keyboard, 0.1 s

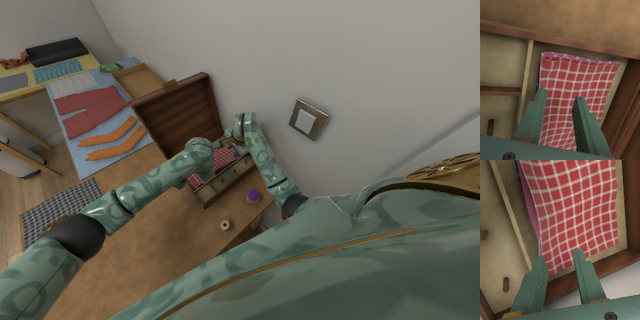R -30 539 422, -23 94 26, -63 -35 70, 29. L -157 538 311, -23 93 27, -62 -36 70, 29. Base. Camera 619, 0 82 57, 100 0 0

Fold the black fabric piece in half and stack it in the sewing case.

R> a2 r7 s2 L> a3 r7 s2
